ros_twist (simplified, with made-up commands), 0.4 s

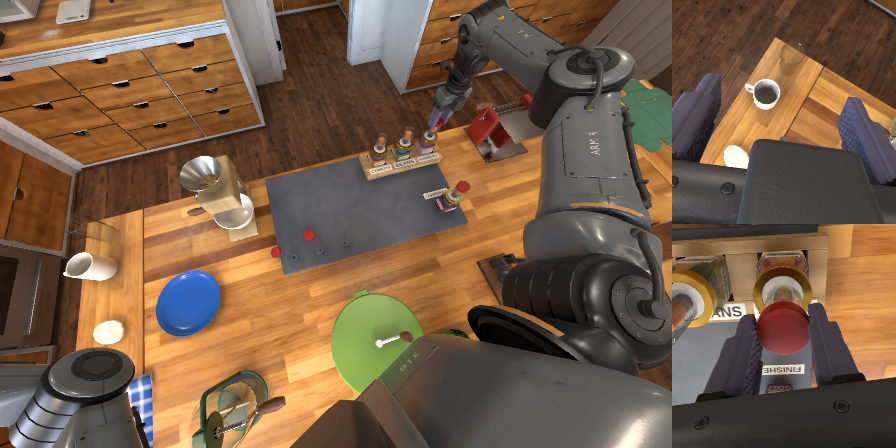R 453 -695 1098, 0 0 -100, -26 -96 0, 38. L 685 472 1423, 71 0 -70, 0 -100 0, 94. Base. Head -39 69. Camera 203 -35 1688, 28 -23 -93, -63 -77 0

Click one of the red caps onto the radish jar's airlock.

right_twist: {linear: {x: 0.000, y: 0.000, z: 0.000}, angular: {x: 0.00, y: 0.00, z: 0.00}}
right_gripper: {position: 0.028}
left_twist: {linear: {x: 0.000, y: 0.000, z: 0.000}, angular: {x: 0.00, y: 0.00, z: 0.00}}
left_gripper: {position: 0.094}
cmd_vel: {linear: {x: 0.000, y: 0.000}, angular: {z: 0.000}}
head: {pan: 0.00, tilt: 0.00}
